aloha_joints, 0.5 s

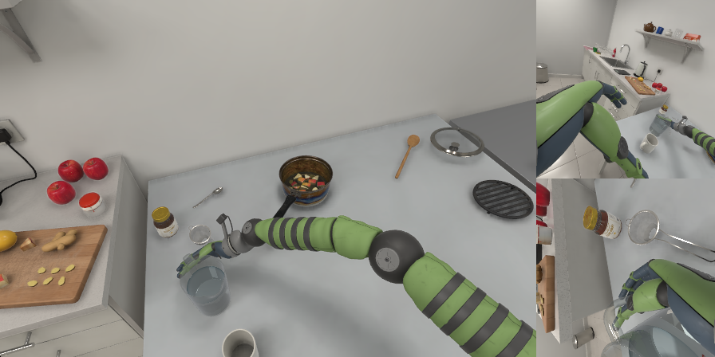R joints 37 67 24 47 22 27 42, 911 -465 840, 63 76 -15, 47 -53 -71, 37, tips 15 13 146, 23 65 144, 6 66 144. L joints -37 -6 -4 135 68 -12 -22, 484 -14 1168, 24 -75 -62, -97 -22 -12, 118, tips 15 27 141, 23 -110 144, 6 -110 144. Torso joints 407. Camera 483 -105 1636, 25 -68 -69, -96 -26 -9
[-0.650, -0.100, -0.066, 2.348, 1.182, -0.202, -0.388, 1.00, 0.015, 0.027, 0.141, 0.023, -0.110, 0.144, 0.006, -0.110, 0.144, 0.651, 1.169, 0.415, 0.823, 0.392, 0.479, 0.734, 0.31, 0.015, 0.013, 0.146, 0.023, 0.065, 0.144, 0.006, 0.066, 0.144, 0.407]

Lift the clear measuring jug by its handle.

[-0.650, -0.100, -0.066, 2.348, 1.182, -0.202, -0.388, 1.00, 0.015, 0.027, 0.141, 0.023, -0.110, 0.144, 0.006, -0.110, 0.144, 0.635, 1.155, 0.381, 0.829, 0.390, 0.502, 0.786, 0.07, 0.016, 0.035, 0.147, 0.022, 0.048, 0.139, 0.006, 0.053, 0.141, 0.407]
